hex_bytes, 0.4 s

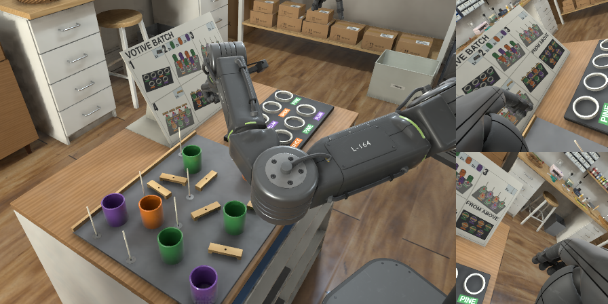R 287 326 1067, 0 100 0, -59 0 81, 81, tips 13 -10 103, 18 89 104, 3 90 105, -11 90 102, -24 88 86. L -1 466 768, 16 98 7, 42 0 -91, 81, tips 13 11 103, 20 -89 104, 6 -90 105, -9 -33 55, -18 -32 51. Base. Camera 662, 0 62 79, 100 -1 0

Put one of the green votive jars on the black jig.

8008008008008008000008008008008008008008008008008008008008008008006727157DC7EB725801000800800800800800800800800800800800800800800800800800800
